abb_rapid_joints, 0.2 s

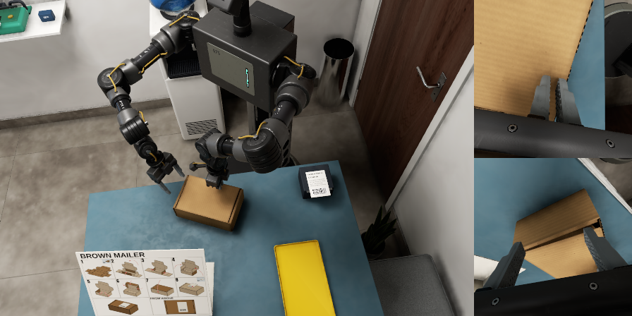R joints 85 14 -91 85 -64 5 67, 544 7 116, -3 42 -91, -100 -8 0, 80. L joints 105 19 -121 118 -61 1 115, 444 156 107, 0 0 -100, -94 -33 0, 9. Torso joints 799. Base. Camera 938 749 1489, -39 -37 -84, -61 79 -7
T_ROB_R: MoveAbsJ [84.8,13.8,-91.0,85.2,-64.5,4.8,66.9], vmax, fine, tool0;
T_ROB_R: g_MoveTo 79.5;
T_ROB_L: MoveAbsJ [105.3,19.4,-120.8,118.3,-61.0,1.1,114.6], vmax, fine, tool0;
T_ROB_L: g_MoveTo 9.4;
Set_torso [798.8];
Set_base [0.0,0.0,0.0];

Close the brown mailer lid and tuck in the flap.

T_ROB_L: MoveAbsJ [104.5,19.1,-121.0,117.8,-60.8,0.3,114.4], vmax, fine, tool0;
T_ROB_L: g_MoveTo 9.7;
